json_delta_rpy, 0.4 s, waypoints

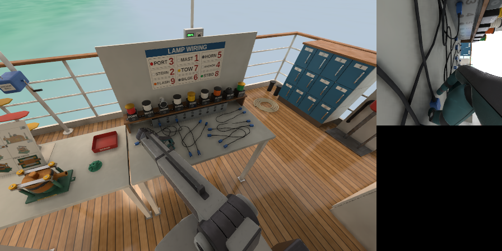R 605 -15 14, -65 -26 -72, 37 -93 0, 14, tips 14 24 122, 15 70 123, 6 36 87, -8 32 78, -18 32 70. Base. Camera 27 136 836, 64 -31 -71, -44 -90 0

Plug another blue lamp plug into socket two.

{"arm": {"position": {"x": 0.0, "y": 0.0, "z": 0.1}, "grip": 0.02, "thumb": {"thumb_x": 0.6, "thumb_y": 9.0, "thumb_z": 0.0}, "index": {"index_x": 1.0, "index_y": -7.2, "index_z": -0.9}, "middle": {"middle_x": -0.3, "middle_y": 0.4, "middle_z": -0.6}, "ring": {"ring_x": 0.0, "ring_y": -0.2, "ring_z": -0.6}, "little": {"little_x": 0.4, "little_y": 0.3, "little_z": 1.0}}, "base": {"forward": 0.2, "left": 0.0, "turn_left": 0.0}}
